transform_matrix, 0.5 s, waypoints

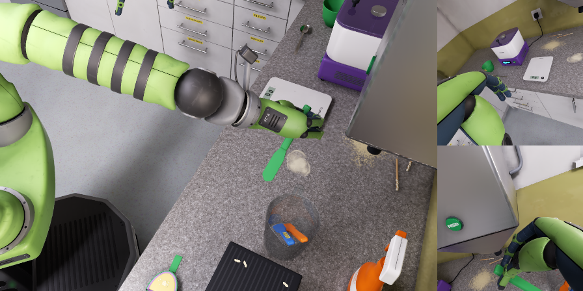R 777 -319 340, 66 42 -63, 52 -86 -2, 13, tips 15 23 147, 22 51 143, 6 51 144. L 551 158 335, 0 0 -100, -100 0 0, 118, tips 15 27 141, 23 -110 144, 6 -110 144. Camera 468 -714 870, 19 57 -80, 95 -31 1
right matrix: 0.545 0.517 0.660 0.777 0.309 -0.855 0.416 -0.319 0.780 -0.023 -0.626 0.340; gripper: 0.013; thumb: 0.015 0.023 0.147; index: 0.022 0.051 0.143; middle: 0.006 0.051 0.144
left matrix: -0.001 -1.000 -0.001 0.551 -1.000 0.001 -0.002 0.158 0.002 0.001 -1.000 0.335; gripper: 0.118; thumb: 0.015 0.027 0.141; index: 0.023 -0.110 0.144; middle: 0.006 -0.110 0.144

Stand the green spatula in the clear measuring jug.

right matrix: 0.279 0.388 0.879 0.779 0.103 -0.922 0.374 -0.445 0.955 -0.014 -0.297 0.363; gripper: 0.000; thumb: 0.016 0.036 0.147; index: 0.022 0.046 0.141; middle: 0.006 0.044 0.141
left matrix: -0.001 -1.000 0.000 0.552 -1.000 0.001 -0.001 0.157 0.001 0.000 -1.000 0.335
